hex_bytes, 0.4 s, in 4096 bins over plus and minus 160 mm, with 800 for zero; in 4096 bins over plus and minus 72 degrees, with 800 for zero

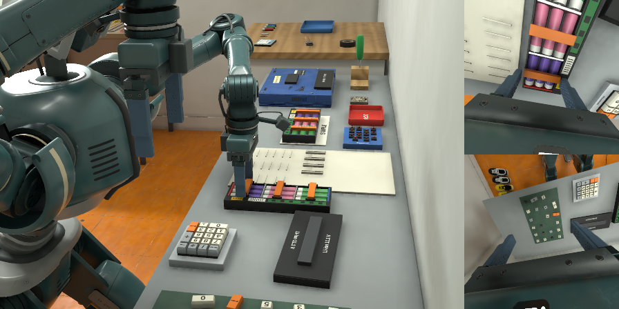R -101 250 680, 0 100 0, 22 0 98, 110. L 4 538 1106, 0 100 -1, -20 -1 -98, 75. Base. Camera 577, -2 39 92, 100 4 0

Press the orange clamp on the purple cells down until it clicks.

80080080080080080000080480379D8077FF801507800800800
